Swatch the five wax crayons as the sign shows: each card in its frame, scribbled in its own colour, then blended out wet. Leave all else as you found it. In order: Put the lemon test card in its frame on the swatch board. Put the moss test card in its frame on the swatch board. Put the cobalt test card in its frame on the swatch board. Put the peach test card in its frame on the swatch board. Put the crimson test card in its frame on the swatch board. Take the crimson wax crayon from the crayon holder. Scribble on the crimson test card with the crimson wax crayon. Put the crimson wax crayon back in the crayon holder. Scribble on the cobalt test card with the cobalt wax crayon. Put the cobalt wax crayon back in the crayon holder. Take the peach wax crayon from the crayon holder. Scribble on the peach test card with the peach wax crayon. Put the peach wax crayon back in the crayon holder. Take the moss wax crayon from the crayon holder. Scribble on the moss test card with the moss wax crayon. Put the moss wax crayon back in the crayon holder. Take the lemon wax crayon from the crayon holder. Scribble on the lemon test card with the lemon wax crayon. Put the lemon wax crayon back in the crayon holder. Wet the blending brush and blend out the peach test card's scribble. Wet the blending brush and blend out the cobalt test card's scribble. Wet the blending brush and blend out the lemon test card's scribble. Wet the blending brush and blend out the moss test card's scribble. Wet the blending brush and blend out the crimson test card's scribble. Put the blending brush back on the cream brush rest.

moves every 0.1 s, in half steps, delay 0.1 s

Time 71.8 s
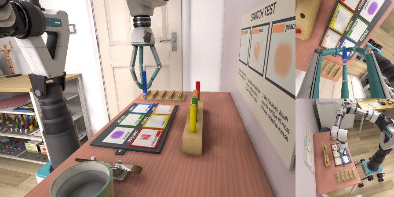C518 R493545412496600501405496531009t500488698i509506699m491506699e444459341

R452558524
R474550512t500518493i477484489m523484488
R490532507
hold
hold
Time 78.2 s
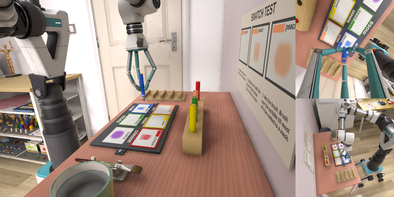C518 R494547419507600497405507531009t500487698i509505698m491505698e448459345

R601458434489500475500
R612472428e491494491
R617486424
R618494420
R617496422499500497500
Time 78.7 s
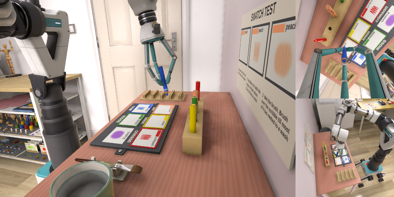C518 R515541405519598492407521530009t500487698i509505698m491505698e445455343

R614500425
R592516439
R566536458
R537546477
R519544491i478484488
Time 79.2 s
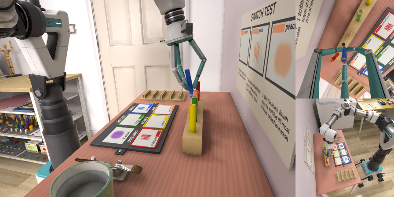C518 R534544391520598492407521530009t500487698i509505698m491505698e448460345

R507530499
hold
hold
hold
hold
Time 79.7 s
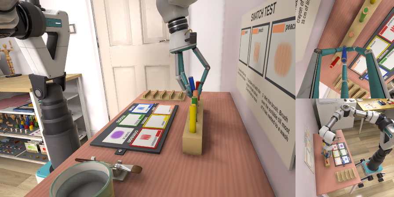C518 R536549391520598492407522530009t500487698i510504698m491505698e449463346

R499498502
R502502501
R504504500
R506508501
R504508500501500503500
R502508501
R497506503500500500500
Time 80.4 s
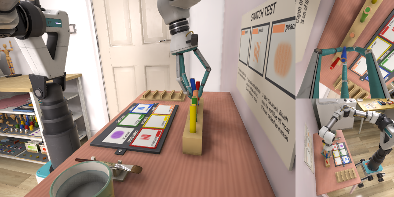C518 R537550390520598492407522530009t500487698i510504698m491505698e450464346

R491504505
R489504506500500500500i477485489m521485490
R495502502502500510500
R504504500506500520500
R512504497508500526500
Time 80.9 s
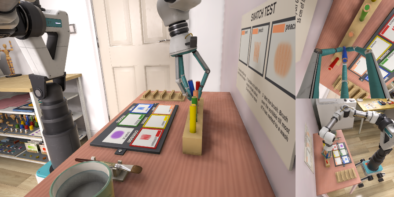C518 R536552391519598492407520530009t500487698i510504698m491504698e450465346

R514506498507500528500
R514506498507500523500
R509508500505500518500
R506512501504500511500
R502512501502500505500
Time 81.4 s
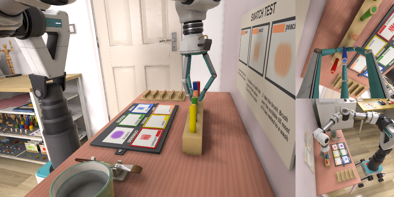C518 R538553390502600498405503531009t500487698i510505698m491504698e456469353

R502512501
R499510502
hold
hold
hold
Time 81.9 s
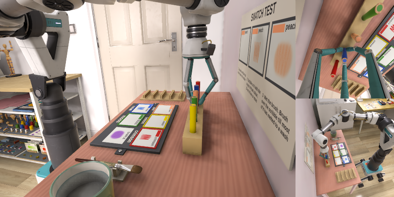C518 R538556390500600499405500531009t500487698i510505698m491504698e457471354

Rt500517494i480487490m519488491
Rt500507498i492495497m508495497
Rt500499500i501500500m499500500
Rt500499500i501500500m499500500
Rt500498500i501501500m499500500
Rt500498500i501501500m499501500
